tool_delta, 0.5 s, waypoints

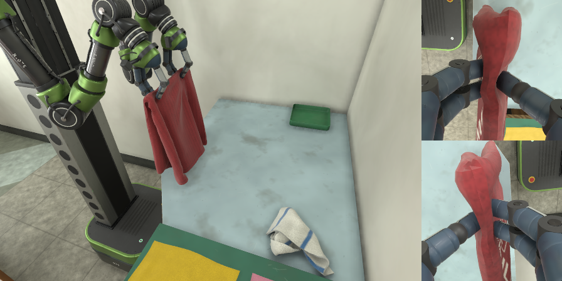R -192 307 657, 0 100 0, -92 0 39, 4, tips 0 -16 144, 12 4 145, -12 5 146. L -131 306 807, 0 100 0, 92 0 -39, 2, tips 0 11 143, 12 -8 144, -12 -8 145. Base. Camera 676, -4 60 80, 100 6 0

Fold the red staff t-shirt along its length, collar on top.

R494495501500500500496t500530483i500476486m500474485 L506505502500500500498t500471482i500522488m500524487 B480475500
